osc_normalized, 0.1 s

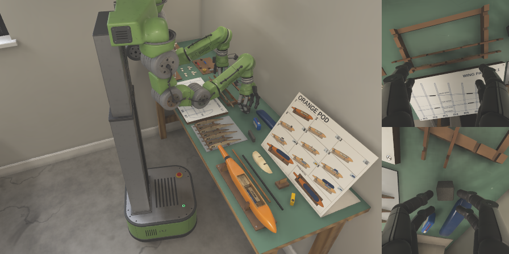R 529 -20 37, 11 -17 -98, 83 56 -1, 45, tips 18 -31 147, 18 31 146, -18 30 146, -18 -30 146. L 418 190 103, 0 0 -100, 0 -100 0, 126, tips 18 74 147, 18 -74 147, -18 -74 147, -18 74 147. Base. Camera 68 -1234 998, 9 75 -65, 99 -14 -2

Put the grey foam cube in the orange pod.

[0.003, -0.001, 0.000, -0.003, -0.005, 0.000, 0.41, 0.000, 0.029, 0.000, 0.000, -0.026, 0.000, 0.000, -0.026, 0.000, 0.000, 0.026, 0.000, 0.000, 0.000, 0.000, 0.000, 0.000, 0.000, -1.00, 0.000, 0.000, 0.000, 0.000, 0.000, 0.000, 0.000, 0.000, 0.000, 0.000, 0.000, 0.000, 0.000, 0.000, 0.000]
